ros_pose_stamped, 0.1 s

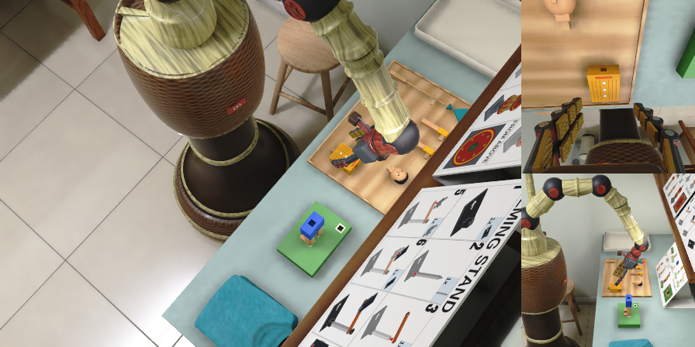R 478 165 99, -50 -12 -86, 23 -97 0, 82. Base. Camera 1010 -303 1541, -39 16 -91, 59 80 -12
pose: {position: {x: 0.4781, y: 0.1652, z: 0.0995}, orientation: {x: 0.958, y: 0.113, z: -0.263, w: 0.033}}
gripper: {position: 0.0822}
base: {forward: 0.0000, left: 0.0000, turn_left: 0.000}

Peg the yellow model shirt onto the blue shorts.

pose: {position: {x: 0.4781, y: 0.1660, z: 0.0878}, orientation: {x: 0.958, y: 0.111, z: -0.262, w: 0.031}}
base: {forward: 0.0001, left: 0.0001, turn_left: 0.000}
